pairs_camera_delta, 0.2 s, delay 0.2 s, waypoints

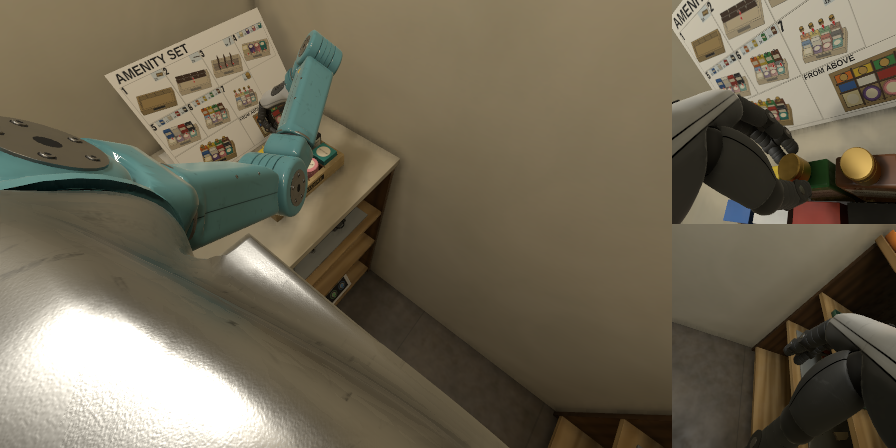R 313 555 524, 0 53 85, 93 -31 19, 96, tips 15 -12 123, 21 106 124, 4 106 125. L -134 -241 733, -1 52 85, 99 13 -7, 27, tips 15 -26 124, 24 -68 125, 7 -68 125. Base. Head 40 58. Camera 1472, 0 -53 -85

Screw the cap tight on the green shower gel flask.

R: position x=+0 y=+0 z=+0 rotation rx=-0.1 ry=-0.1 rz=-0.5 thumb thumb_x=+0 thumb_y=+0 thumb_z=+0 | L: position x=+0 y=-1 z=+0 rotation rx=+0.0 ry=+10.4 rz=+17.0 grip=-21 thumb thumb_x=+0 thumb_y=-3 thumb_z=+0 index index_x=+0 index_y=+2 index_z=+0 middle middle_x=+0 middle_y=+4 middle_z=+0 | head pan=-0.1 tilt=+0.0
